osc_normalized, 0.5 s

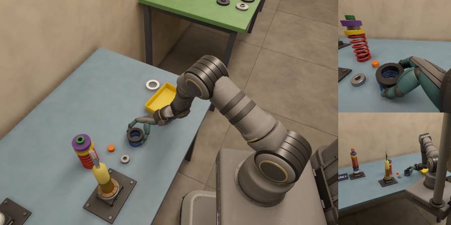R 475 -191 23, 35 62 -71, 87 -49 0, 52, tips 13 5 105, 20 69 106, 5 68 105. Base. Camera 320 298 852, 4 -60 -80, -99 -11 4

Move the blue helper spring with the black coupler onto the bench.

[-0.004, 0.001, 0.000, 0.000, 0.000, 0.000, -0.74, -0.001, -0.135, 0.000, 0.000, 0.109, 0.001, 0.001, 0.128, 0.007, 0.000, 0.000, 0.000]
